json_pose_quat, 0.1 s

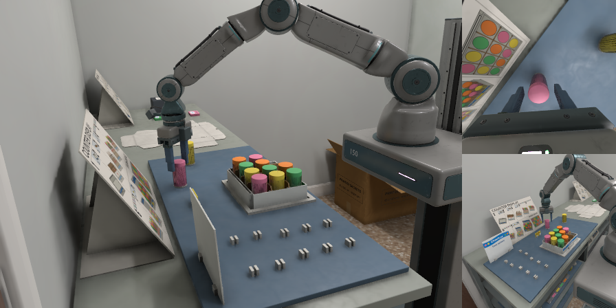R 635 -279 85, 0 0 -100, -72 -69 0, 62. Camera 827 777 467, -30 -90 -32, -94 34 -5
{"arm": {"position": [0.635, -0.279, 0.085], "rotation": [0.002, -0.919, 0.394, 0.001], "gripper": 0.062}}

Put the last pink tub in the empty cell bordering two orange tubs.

{"arm": {"gripper": 0.038}}
